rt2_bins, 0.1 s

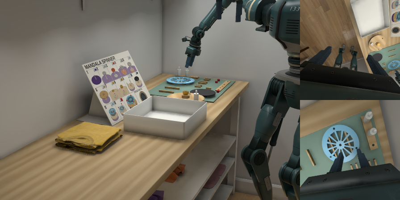R 169 -677 112, 12 -24 -96, -88 -47 0, 42. L 507 51 477, 0 0 -100, 0 -100 0, 110. Base. Camera 1766 1499 668, -50 -82 -28, -86 52 0

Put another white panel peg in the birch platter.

0 118 113 127 128 128 124 158 128 128 128 128 128 128 0 128 128 128
